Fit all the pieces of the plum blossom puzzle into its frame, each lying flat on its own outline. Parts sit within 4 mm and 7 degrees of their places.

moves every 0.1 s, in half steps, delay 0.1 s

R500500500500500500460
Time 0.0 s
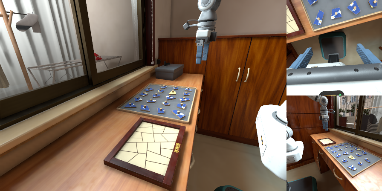C522 R565523412500600501556499583110e628426354

R497500500500500500460
R490500501500500500460
R472500506500500500460
R448502510500500500460
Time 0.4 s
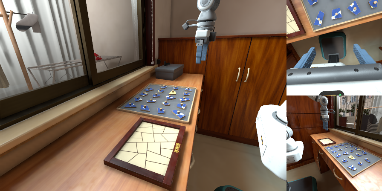C522 R564523413500600501556499583090e627426355

R418508517500500500460
R391514521500500500460
R373526523500500500460
R364538523500500500468
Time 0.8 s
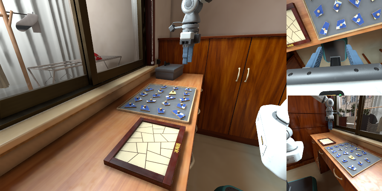C522 R549524415500600501556499583058e617428362

R366552524
R370566526499500501500
R380582524
R390596520
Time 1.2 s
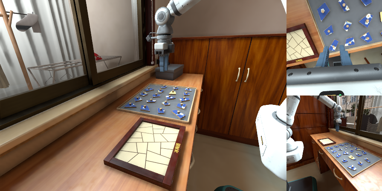C522 R519536421501600500556500583026e594437374

R405606516
R421614514
R439614513
R458606509
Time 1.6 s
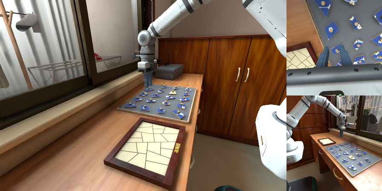C522 R501557424501600500556500583026e574452383

R475586506
R486564503501502501500
R496540501
R499522501
